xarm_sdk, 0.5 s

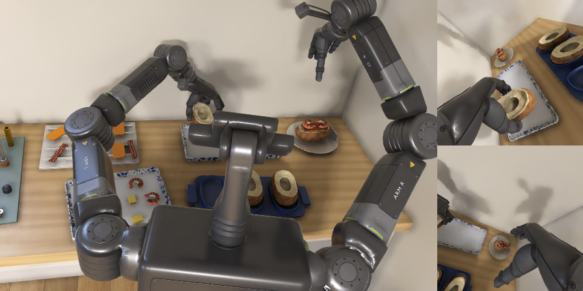R 560 -202 1227, 0 0 -100, 100 0 0, 96, tips 15 -12 123, 21 106 124, 4 106 125, -13 107 122, -28 104 102. L 622 74 979, 0 0 -100, -29 96 0, 62, tips 15 -7 125, 24 -84 126, 7 -85 125, -10 -42 56, -22 -42 51. Base. Camera -426 58 1732, 77 -3 -63, 5 -99 11
right.set_servo_cartesian([560.1, -202.2, 1226.7, -179.8, 0.0, 90.0])
right.set_gripper_position(850)
right.move_thumb(14.9, -12.0, 123.1)
right.move_index(21.1, 105.6, 124.2)
right.move_middle(3.9, 106.3, 125.3)
right.move_ring(-12.5, 106.7, 121.6)
right.move_little(-28.1, 104.4, 102.2)
left.set_servo_cartesian([622.1, 74.2, 978.7, 180.0, -0.2, -163.3])
left.set_gripper_position(553)
left.move_thumb(14.8, -7.2, 124.7)
left.move_index(23.8, -84.3, 125.6)
left.move_middle(6.6, -84.8, 125.2)
left.move_ring(-10.3, -42.0, 55.9)
left.move_little(-22.0, -42.1, 50.7)
base.move(0.0, 0.0, 0.0)

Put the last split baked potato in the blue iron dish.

right.set_servo_cartesian([559.7, -202.2, 1226.7, -179.9, 0.0, 90.0])
left.set_servo_cartesian([508.6, 44.0, 980.7, 180.0, -0.1, -166.9])
left.set_gripper_position(420)
left.move_thumb(15.2, -17.6, 124.5)
left.move_index(22.9, -79.3, 125.5)
left.move_middle(6.5, -79.4, 124.4)
left.move_ring(-10.1, -41.8, 56.1)
left.move_little(-21.4, -41.7, 50.9)
